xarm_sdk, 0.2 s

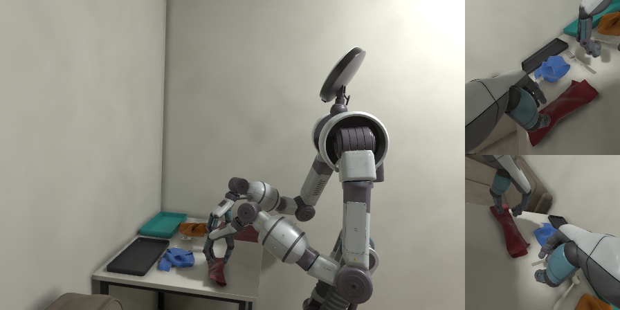R 537 -46 103, 0 0 -100, 69 73 0, 30, tips 21 33 153, 30 83 154, 5 83 154. L 494 172 82, 1 0 -100, -100 -2 -1, 29, tips 21 -33 153, 30 -82 155, 6 -83 155. Base. Camera 266 1400 704, 16 -98 -14, -98 -17 6
right.set_servo_cartesian([537.3, -46.2, 102.7, -179.9, -0.2, 136.7])
right.set_gripper_position(215)
right.move_thumb(21.1, 32.7, 153.3)
right.move_index(30.1, 83.1, 154.3)
right.move_middle(5.5, 83.3, 154.3)
left.set_servo_cartesian([493.6, 171.6, 81.9, -179.7, 0.0, -88.7])
left.set_gripper_position(205)
left.move_thumb(21.3, -33.3, 153.4)
left.move_index(29.9, -82.4, 154.6)
left.move_middle(5.6, -82.5, 154.6)
base.move(0.0, 0.0, 0.0)

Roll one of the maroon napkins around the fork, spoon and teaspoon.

right.set_servo_cartesian([537.3, -46.1, 102.7, -179.9, -0.2, 136.7])
right.move_thumb(21.3, 32.6, 153.2)
right.move_middle(5.5, 83.4, 154.3)
left.set_servo_cartesian([493.7, 171.9, 81.8, -179.7, 0.0, -88.7])
left.set_gripper_position(318)
left.move_thumb(21.4, -25.3, 153.4)
left.move_index(29.9, -90.4, 154.6)
left.move_middle(5.6, -90.5, 154.6)
base.move(0.0, -0.2, 0.0)
